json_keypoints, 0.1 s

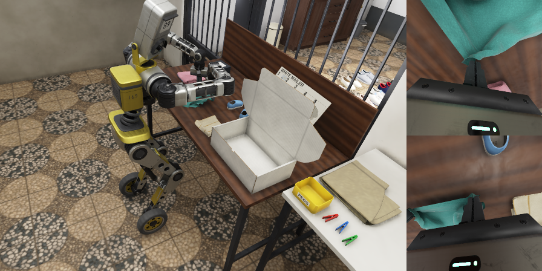R 467 6 848, 7 0 -100, -2 -100 0, 2. L 471 178 846, 7 -1 -100, -69 72 -5, 2. Base. Camera -437 -1236 1824, 44 63 -64, 86 -51 8
{"right": {"points": [458.5, 5.4, 967.3, 467.7, 16.4, 847.7, 467.2, -5.3, 847.6]}, "left": {"points": [463.0, 178.6, 965.8, 463.6, 185.9, 845.5, 478.6, 170.0, 846.6]}, "base": [0.0, 0.0, 0.000]}

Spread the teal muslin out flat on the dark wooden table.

{"right": {"points": [479.4, 4.8, 949.5, 485.4, 14.5, 829.6, 484.9, -5.5, 829.7]}, "left": {"points": [482.7, 177.7, 948.9, 481.7, 185.0, 828.7, 495.5, 170.5, 829.4]}, "base": [-0.1, 0.0, 0.000]}
